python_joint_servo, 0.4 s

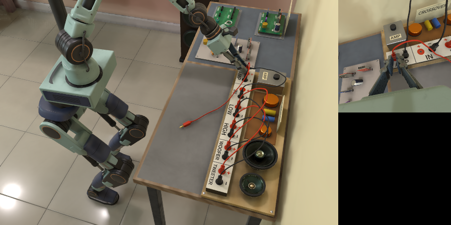R joints -51 33 -38 109 9 6 19, 646 150 918, 67 -5 -74, -7 -100 0, 11. Torso joints 276. Base. Camera 630 -831 1801, -19 61 -77, 97 24 -5
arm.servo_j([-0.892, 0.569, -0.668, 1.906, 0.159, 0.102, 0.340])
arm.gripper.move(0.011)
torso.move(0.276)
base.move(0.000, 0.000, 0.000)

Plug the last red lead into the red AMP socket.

arm.servo_j([-0.866, 0.591, -0.636, 1.901, 0.164, 0.113, 0.336])
arm.gripper.move(0.000)
torso.move(0.274)
